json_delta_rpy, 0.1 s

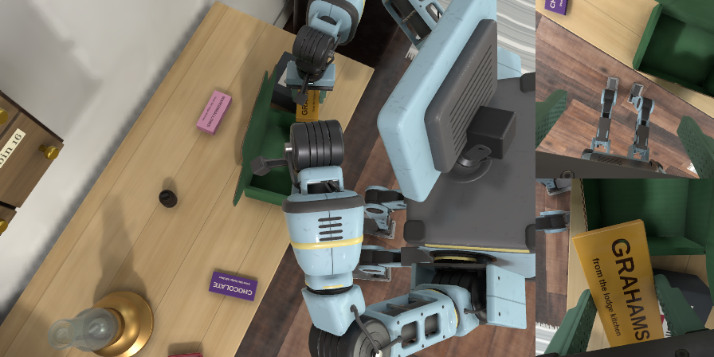R 431 -194 175, -5 2 -100, 100 7 -5, 57. L 422 93 350, 0 0 -100, 0 -100 0, 110. Base. Camera 461 319 1104, 4 -29 -96, -99 -15 0

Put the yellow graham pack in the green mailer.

{"right": {"position": {"x": 5.3, "y": 26.4, "z": -8.0}, "rotation": {"roll": -0.3, "pitch": -0.7, "yaw": -2.5}, "grip": 0.49}}
